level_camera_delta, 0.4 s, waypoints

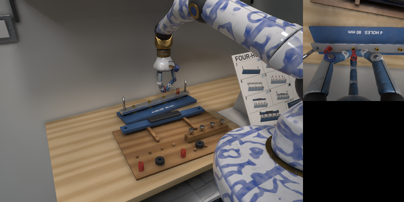R 44 394 923, 0 100 0, -100 0 -4, 11, tips 0 -13 146, 12 7 146, -12 7 146. Base. Camera 488, -2 44 90, 100 4 0

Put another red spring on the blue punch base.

R498509503501500501489t500511494i487492492m513493493 B500500500
